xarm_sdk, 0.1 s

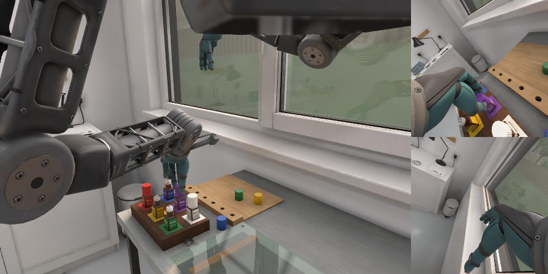R 671 -45 420, 0 0 -100, 100 1 0, 96, tips 15 -12 123, 21 106 124, 4 106 125, -13 107 122. L 364 135 96, 0 1 -100, -99 -11 0, 17, tips 16 -31 124, 24 -62 125, 7 -63 125, -10 -40 64. Camera -325 234 432, 93 -25 -27, -26 -96 -3
right.set_servo_cartesian([671.4, -44.7, 420.2, -179.8, 0.0, 90.5])
right.set_gripper_position(850)
right.move_thumb(15.0, -12.0, 123.1)
right.move_index(21.1, 105.7, 124.2)
right.move_middle(4.0, 106.3, 125.3)
right.move_ring(-12.5, 106.7, 121.6)
left.set_servo_cartesian([363.9, 134.8, 96.0, 179.9, 0.5, -83.6])
left.set_gripper_position(147)
left.move_thumb(16.4, -31.2, 123.5)
left.move_index(23.7, -62.3, 125.0)
left.move_middle(7.4, -63.2, 125.0)
left.move_ring(-10.1, -40.2, 63.6)

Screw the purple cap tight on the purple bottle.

right.set_servo_cartesian([671.7, -44.6, 420.5, -179.8, 0.0, 90.4])
left.set_servo_cartesian([364.3, 134.6, 96.0, 180.1, 0.0, -112.1])
left.set_gripper_position(11)
left.move_thumb(19.3, -67.8, 104.9)
left.move_index(20.7, -41.3, 117.0)
left.move_middle(5.4, -42.2, 115.0)
left.move_ring(-10.1, -40.2, 60.6)
